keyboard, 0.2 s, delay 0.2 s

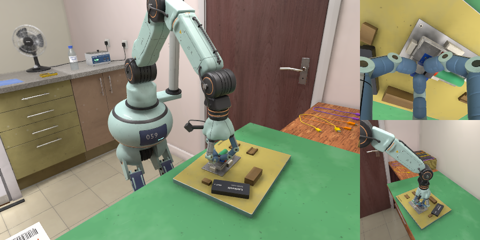R 103 433 672, 2 100 2, 61 -3 79, 12, tips 0 -14 132, 13 6 132, -12 6 133. Camera 487, -2 40 92, 100 5 0

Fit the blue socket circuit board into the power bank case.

> f4 x12
